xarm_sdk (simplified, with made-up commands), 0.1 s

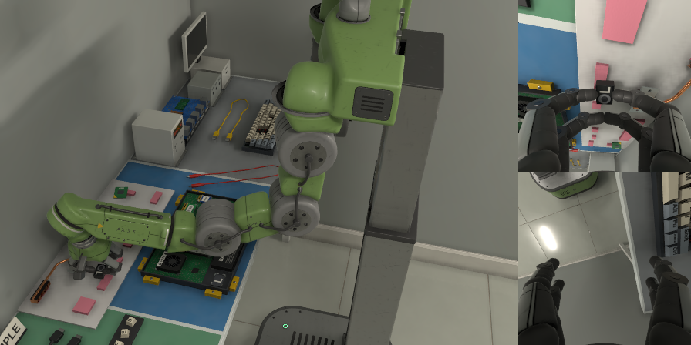R 139 -613 81, 0 0 -100, 96 -27 0, 126, tips 18 -74 147, 18 74 147, -18 74 147, -18 -74 147. L 546 261 48, 3 -32 -95, 99 13 -1, 18, tips 18 17 130, 18 -17 130, -18 -6 130, -18 6 130. Base. Camera -48 1121 1109, 18 -77 -62, -97 -25 2
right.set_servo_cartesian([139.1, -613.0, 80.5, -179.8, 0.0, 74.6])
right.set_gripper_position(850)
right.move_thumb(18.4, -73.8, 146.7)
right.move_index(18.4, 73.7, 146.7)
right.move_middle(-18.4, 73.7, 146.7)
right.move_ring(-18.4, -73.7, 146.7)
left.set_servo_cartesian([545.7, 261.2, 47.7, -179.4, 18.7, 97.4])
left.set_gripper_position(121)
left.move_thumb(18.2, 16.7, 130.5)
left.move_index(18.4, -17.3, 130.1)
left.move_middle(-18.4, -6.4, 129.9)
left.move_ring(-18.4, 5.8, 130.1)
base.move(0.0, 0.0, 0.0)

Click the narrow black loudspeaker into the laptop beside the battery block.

right.set_servo_cartesian([138.5, -613.2, 80.4, -179.9, -0.1, 74.6])
right.move_ring(-18.4, -73.6, 146.7)
left.set_servo_cartesian([524.6, 250.3, 53.4, -179.4, 18.7, 112.9])
left.set_gripper_position(20)
left.move_thumb(18.2, 12.7, 129.5)
left.move_index(18.4, -11.4, 128.1)
left.move_middle(-18.4, -2.4, 127.9)
left.move_ring(-18.4, 0.8, 128.1)
base.move(0.0, -0.1, 0.0)
